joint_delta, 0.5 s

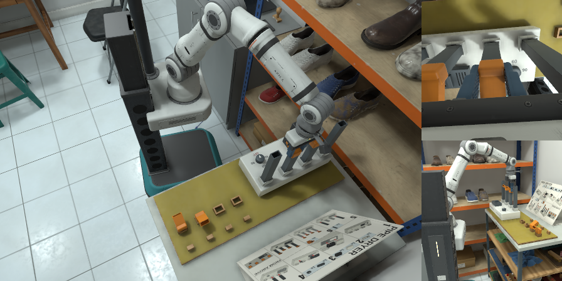R joints 60 27 85 0 67 17, 344 -501 226, 0 -1 -100, -98 -22 0, 35. Torso joints 450. Base. Camera -71 -888 1044, 15 51 -84, 97 -26 2

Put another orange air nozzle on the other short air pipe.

R500500501499499501512 B500500500
